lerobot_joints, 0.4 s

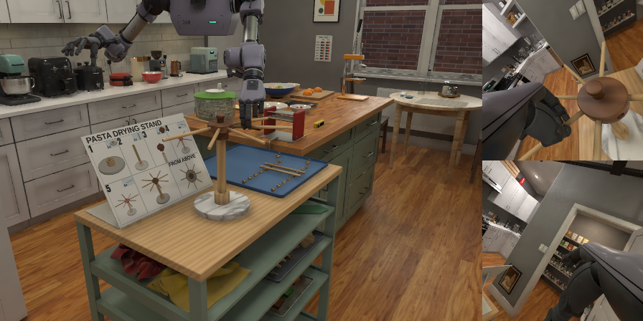R joints -22 48 135 -7 -40 60, 470 -346 450, 62 9 -78, 79 -9 61, 96, tips 15 -12 123, 26 105 124, 5 106 125, -16 106 122, -40 102 103. L joints 38 5 68 2 -69 2, 680 323 292, 0 2 -100, -100 -7 0, 4, tips 15 -36 124, 21 -56 125, 5 -55 125, -12 -43 56, -28 -40 51. Torso joints 759. Base. Camera 1816 537 592, -92 -19 -34, -20 98 0
{"right_j1.pos": -21.8, "right_j2.pos": 47.8, "right_j3.pos": 135.1, "right_j4.pos": -6.8, "right_j5.pos": -39.6, "right_j6.pos": 60.0, "right_grip.pos": 100, "right_thumb_x.pos": 15.0, "right_thumb_y.pos": -12.1, "right_thumb_z.pos": 123.1, "right_index_x.pos": 25.9, "right_index_y.pos": 105.4, "right_index_z.pos": 124.4, "right_middle_x.pos": 5.0, "right_middle_y.pos": 106.3, "right_middle_z.pos": 125.3, "right_ring_x.pos": -16.1, "right_ring_y.pos": 106.2, "right_ring_z.pos": 121.7, "right_little_x.pos": -39.7, "right_little_y.pos": 102.0, "right_little_z.pos": 103.2, "left_j1.pos": 37.6, "left_j2.pos": 4.9, "left_j3.pos": 68.5, "left_j4.pos": 1.7, "left_j5.pos": -69.2, "left_j6.pos": 1.6, "left_grip.pos": 4, "left_thumb_x.pos": 14.8, "left_thumb_y.pos": -36.3, "left_thumb_z.pos": 123.9, "left_index_x.pos": 21.2, "left_index_y.pos": -55.9, "left_index_z.pos": 125.2, "left_middle_x.pos": 5.0, "left_middle_y.pos": -55.3, "left_middle_z.pos": 125.1, "left_ring_x.pos": -11.8, "left_ring_y.pos": -43.2, "left_ring_z.pos": 55.6, "left_little_x.pos": -27.7, "left_little_y.pos": -40.0, "left_little_z.pos": 51.0, "t1.pos": 758.6, "forward.pos": 0.0, "left.pos": 0.0, "turn_left.pos": 0.0}

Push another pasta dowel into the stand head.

{"right_j1.pos": -21.9, "right_j2.pos": 47.9, "right_j3.pos": 135.1, "right_j4.pos": -6.9, "right_j5.pos": -39.5, "right_j6.pos": 60.2, "right_grip.pos": 100, "right_thumb_x.pos": 15.0, "right_thumb_y.pos": -12.0, "right_thumb_z.pos": 123.1, "right_index_x.pos": 25.9, "right_index_y.pos": 105.4, "right_index_z.pos": 124.4, "right_middle_x.pos": 5.0, "right_middle_y.pos": 106.3, "right_middle_z.pos": 125.3, "right_ring_x.pos": -16.1, "right_ring_y.pos": 106.2, "right_ring_z.pos": 121.8, "right_little_x.pos": -39.7, "right_little_y.pos": 102.0, "right_little_z.pos": 103.2, "left_j1.pos": 37.8, "left_j2.pos": 4.0, "left_j3.pos": 68.2, "left_j4.pos": 0.7, "left_j5.pos": -69.2, "left_j6.pos": 2.0, "left_grip.pos": 0, "left_thumb_x.pos": 16.8, "left_thumb_y.pos": -52.0, "left_thumb_z.pos": 117.6, "left_index_x.pos": 20.2, "left_index_y.pos": -46.3, "left_index_z.pos": 121.5, "left_middle_x.pos": 5.0, "left_middle_y.pos": -48.0, "left_middle_z.pos": 120.9, "left_ring_x.pos": -11.7, "left_ring_y.pos": -43.2, "left_ring_z.pos": 55.5, "left_little_x.pos": -27.5, "left_little_y.pos": -40.0, "left_little_z.pos": 51.0, "t1.pos": 758.6, "forward.pos": 0.1, "left.pos": -0.1, "turn_left.pos": 0.0}
